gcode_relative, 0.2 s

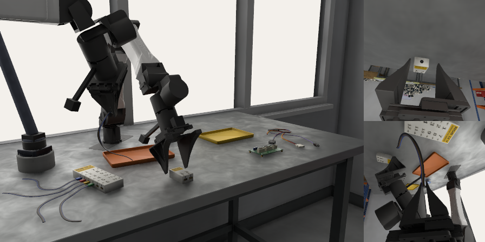R 275 -7 182, -6 59 -81, -99 -11 -1, 9. L 402 87 23, 45 -27 -85, 53 85 2, 62. Camera 730 -677 336, -36 91 -22, 93 37 -1

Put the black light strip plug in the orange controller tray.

T1 G91 G1 X-4.9 Y11.7 Z-0.4 A-0.2 B-0.2 C-1.7 S0.0
T2 G91 G1 X-4.2 Y12.8 Z37.3 A-1.7 B-1.9 C2.0 S62.5
